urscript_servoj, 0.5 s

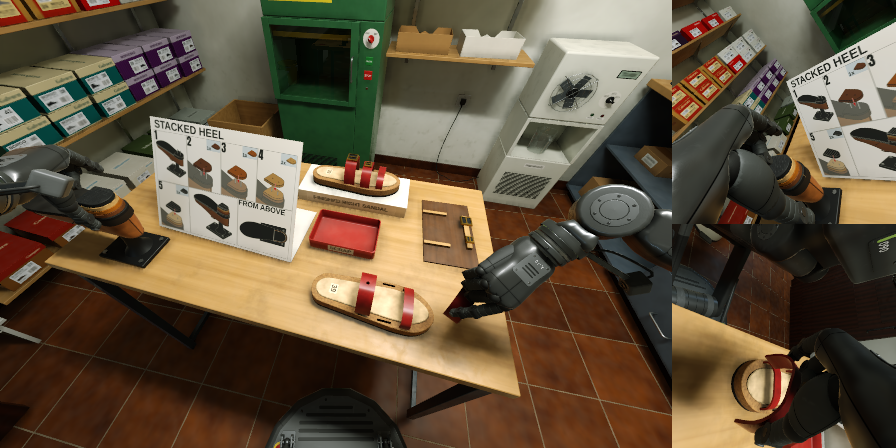R joints 71 82 -74 123 127 -72 -112, 297 -242 130, 29 31 -91, -72 69 1, 56, tips 15 -2 125, 15 93 126, 6 45 63, -10 42 56, -22 42 51. L joints 77 99 -60 136 51 -64 63, 407 409 275, 39 11 -92, -88 -24 -40, 63, tips 15 7 124, 15 -100 126, 7 -43 74, -10 -40 66, -22 -39 59. Torso joints 286. Base. Head 0 46. Camera 91 0 555, 67 0 -75, 0 -100 0
servoj([1.2444, 1.4324, -1.2851, 2.1425, 2.2181, -1.2628, -1.9535]) # right
rq_move(106) # right
set_thumb([0.015, -0.002, 0.125]) # right
set_index([0.015, 0.093, 0.126]) # right
set_middle([0.006, 0.045, 0.063]) # right
set_ring([-0.010, 0.042, 0.056]) # right
set_little([-0.022, 0.042, 0.051]) # right
servoj([1.3410, 1.7299, -1.0453, 2.3801, 0.8850, -1.1181, 1.0915]) # left
rq_move(87) # left
set_thumb([0.015, 0.007, 0.124]) # left
set_index([0.015, -0.100, 0.126]) # left
set_middle([0.007, -0.043, 0.074]) # left
set_ring([-0.010, -0.040, 0.066]) # left
set_little([-0.022, -0.039, 0.059]) # left
set_torso([0.286])
set_base([0.000, 0.000, 0.0000])
set_head([0.0015, 0.7990])

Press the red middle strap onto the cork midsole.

servoj([1.3327, 0.9817, -1.3421, 2.0006, 2.1589, -1.4029, -1.9606]) # right
rq_move(148) # right
set_thumb([0.016, 0.024, 0.126]) # right
set_index([0.016, 0.069, 0.126]) # right
set_little([-0.021, 0.041, 0.051]) # right
servoj([1.3401, 1.7303, -1.0467, 2.3800, 0.8838, -1.1164, 1.0924]) # left
rq_move(88) # left
set_middle([0.007, -0.044, 0.074]) # left
set_ring([-0.010, -0.041, 0.066]) # left
set_little([-0.021, -0.039, 0.058]) # left
set_head([-0.0004, 0.7992])
